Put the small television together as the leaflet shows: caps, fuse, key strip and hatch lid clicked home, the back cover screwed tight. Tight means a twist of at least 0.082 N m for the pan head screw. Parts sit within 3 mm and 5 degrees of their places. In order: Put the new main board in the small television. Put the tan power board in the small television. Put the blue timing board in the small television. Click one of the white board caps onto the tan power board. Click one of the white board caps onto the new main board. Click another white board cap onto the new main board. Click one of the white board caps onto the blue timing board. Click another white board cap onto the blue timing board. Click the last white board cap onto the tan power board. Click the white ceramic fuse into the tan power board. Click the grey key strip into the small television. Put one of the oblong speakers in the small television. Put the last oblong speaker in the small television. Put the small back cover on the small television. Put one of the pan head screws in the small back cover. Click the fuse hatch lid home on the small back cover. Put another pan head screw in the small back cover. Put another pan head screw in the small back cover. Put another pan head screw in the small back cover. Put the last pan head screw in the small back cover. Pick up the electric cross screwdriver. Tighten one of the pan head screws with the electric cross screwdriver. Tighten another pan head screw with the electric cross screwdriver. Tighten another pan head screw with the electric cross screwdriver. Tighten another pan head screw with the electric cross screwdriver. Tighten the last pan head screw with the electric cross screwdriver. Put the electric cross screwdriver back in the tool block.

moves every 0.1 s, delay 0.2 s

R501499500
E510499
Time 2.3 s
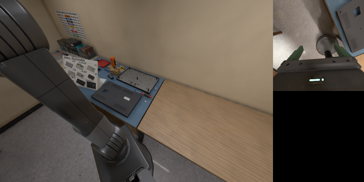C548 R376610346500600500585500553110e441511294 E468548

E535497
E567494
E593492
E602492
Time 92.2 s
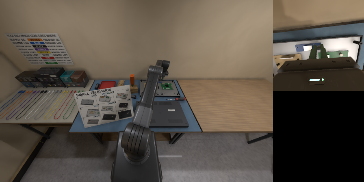C545 R576677476500598517600500497012e532593388 E500545

R499508499
R498507499
R499508498
R500507498
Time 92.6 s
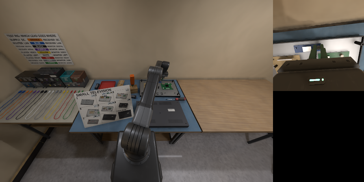C545 R576679477501598517600500497012e532594389 E500545

R499506499
R499507499
R499507499
hold
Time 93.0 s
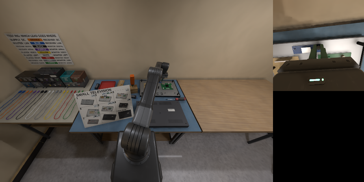C545 R576682477501598518600499497012e532596389 E500545

R499505498
R499503498
R499501498
R499499498
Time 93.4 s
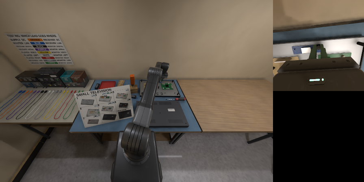C545 R577682477501598518600499497012e532596390 E500545

hold
hold
R499499498500500500514
R499499499500500500513
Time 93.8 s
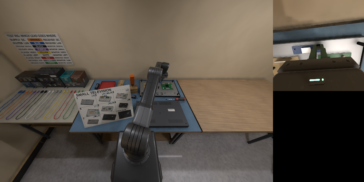C545 R576682477501598517600499497012e532596389 E500545

hold
hold
hold
hold
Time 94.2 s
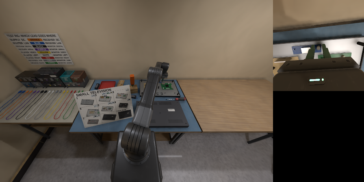C545 R576682476501598517600499497026e532596389 E500545

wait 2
R499492498
R498484498500500500504
R494473497500501500500
R488466494
R477465489500502500500
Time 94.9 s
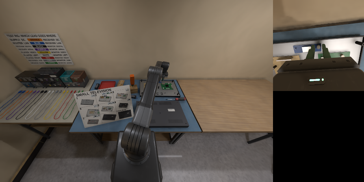C545 R576679476501598517600500497025e532593389 E500545

R468470485500504500500
R464472484499505500500
R462473484499505500500
R461476485500504500500
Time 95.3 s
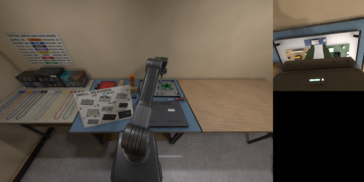C545 R565664472502598517600500492029e524570383 E500545

R459478486500504500500
R457482488500505500500
R455485490500505500500
R454489492500504500500
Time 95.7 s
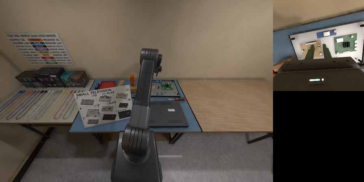C545 R550654467503598517599499486029e516558378 E500545

R454493494499504500500
R453497496499505501500
R453499497500504501500
R453499497500504500500
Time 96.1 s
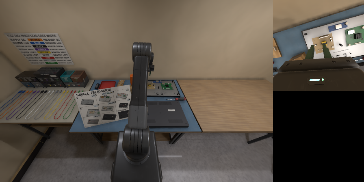C545 R530650464505598517598499479029e505550374 E500545

R453499497500504500500
R452499498500504500500
R453499497500505500500
R453500497500505500500
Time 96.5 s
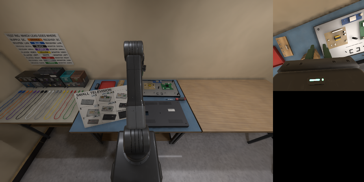C545 R509650463505599516596499473029e494548372 E500545

R453499497500504501500
R453499496500504501500
R454499494501504500500
R455500490501504500500
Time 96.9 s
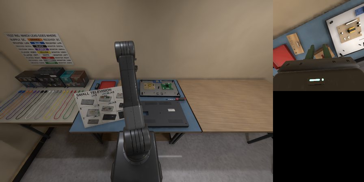C545 R485650462506599516594499465029e480548371 E500545

R455499485500505500500
R457499480500505500500
R460499477500504501500
R463499473500504501500
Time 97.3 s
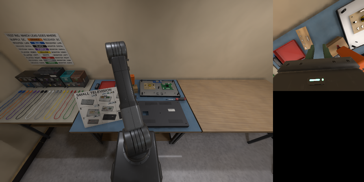C545 R467650458508598516591499459029e472548368 E500545

R465500469500505500500
R466499466500505500500
R468499465500504501500
R469499465500504501500
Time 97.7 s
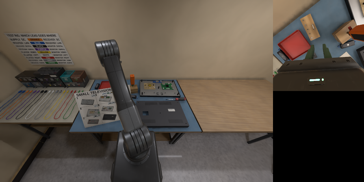C545 R450650447509598515588499453029e463544361 E500545

R469500465500504500500
R468499465500504500500
R468499465499505500500
R468500466499505500500
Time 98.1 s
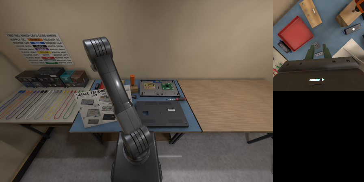C545 R433650430510598515584500446029e455538350 E500545

R467502466500504501500
R466504467500504501500
R466506470500504500500
R465510472500505500500
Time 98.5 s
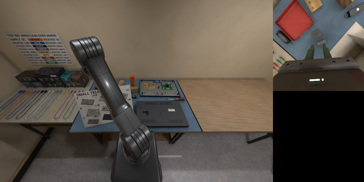C545 R420650417511598514581500441029e449537344 E500545

R463512474500505501500
R463515477500504501500
R463517479500504500500
R462519480499505500500
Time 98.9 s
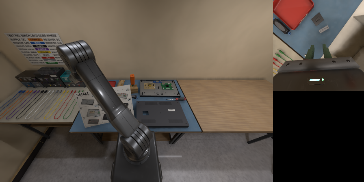C545 R403655405512598514576500435029e440540339 E500545

R462520482500504501500
R465521482500504501500
R468522480500504500500
R477523478500503500500
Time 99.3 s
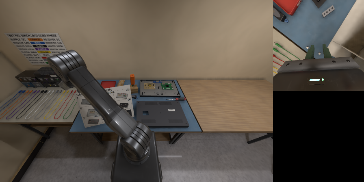C545 R384665396513598513571500430029e426551336 E500545

R487522478
R495516483
R499510488
R501505494
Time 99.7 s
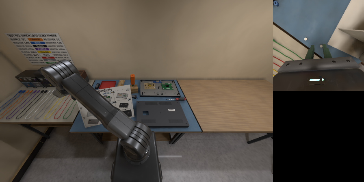C545 R375674388514598512568499427029e420557333 E500545

hold
R501499499
hold
hold
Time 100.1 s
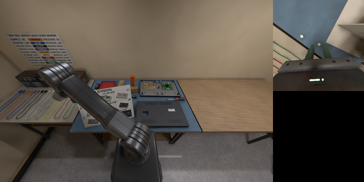C545 R375677385513598512569500427029e419557332 E500545

hold
hold
R503499500
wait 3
R501503499
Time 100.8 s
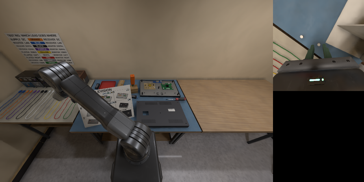C545 R375677385513598512569500427029e419557332 E500545

R501507498
R501514499
R501518499
R501518500
R501515499
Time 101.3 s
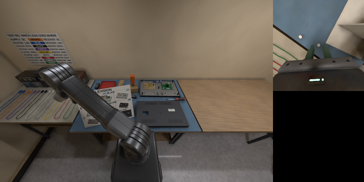C545 R375681385513598512569499427029e417559333 E500545

R501509499
R501504499
R501501500500501501500
hold
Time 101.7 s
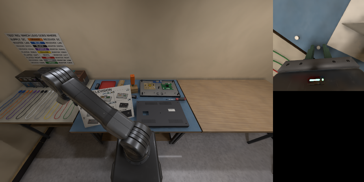C545 R375688385513598512569499427029e415564334 E500545

hold
R501499499500500500471
hold
hold
hold
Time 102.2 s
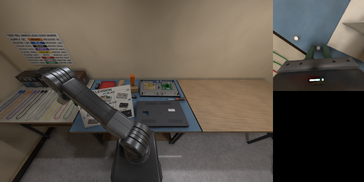C545 R375688385513599511568500427029e415564334 E500545

hold
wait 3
R501495500
R501491499
R501485499
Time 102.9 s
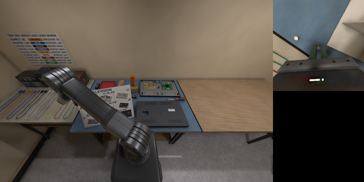C545 R375688385513599511568500427012e415564334 E500545

R501481499
R501483499
R501489499
R500494500
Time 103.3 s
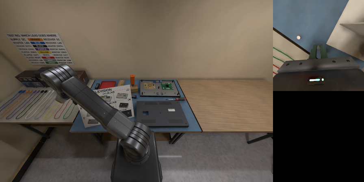C545 R376682385513599512568500427012e417560333 E500545

hold
hold
hold
R501493499
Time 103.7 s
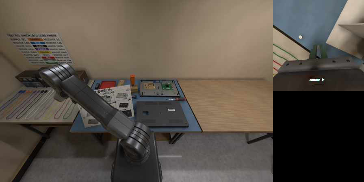C545 R375679385513599511568500427012e418558333 E500545

R502486501
R506479507
R512477514
R519483524
R525492533
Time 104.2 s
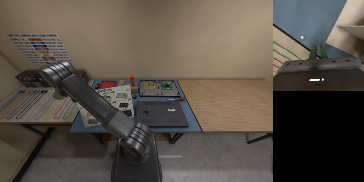C545 R376674386513599512568500427012e421555333 E500545

R528497538
R529498538
R529499538
R528499538
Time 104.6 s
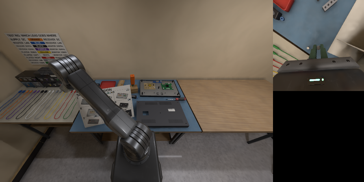C545 R388670402513599511568499427012e428553342 E500545

R528499538
R529499538
R529499537
R528498537
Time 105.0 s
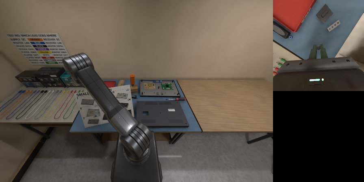C545 R399669417513599511568500427012e433555350 E500545

R528499537
R528499538
R528498538
R529499537
